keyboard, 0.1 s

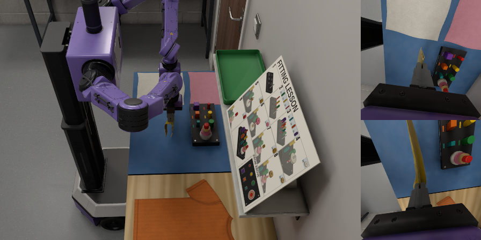R -22 1173 1040, -1 100 1, 100 1 4, 2. L -28 1172 1240, 0 100 -1, 100 0 5, 2. Base. Camera 1367, 1 75 66, 100 -2 0

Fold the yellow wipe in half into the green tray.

R> x1 L> x1
